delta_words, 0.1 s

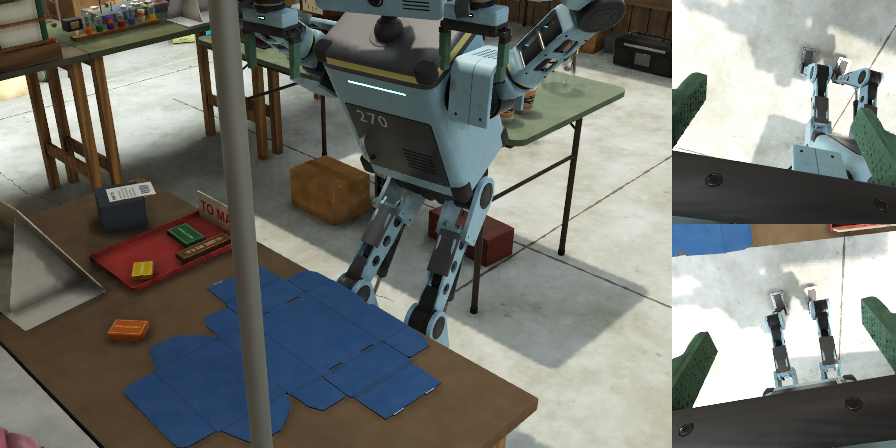R -140 498 1586, 0 100 0, -77 0 63, 110. L 249 470 1461, 0 100 0, -77 0 63, 110. Base. Camera 956, -1 48 88, 100 2 0

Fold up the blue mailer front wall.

R right 0 L right 0 B509534489
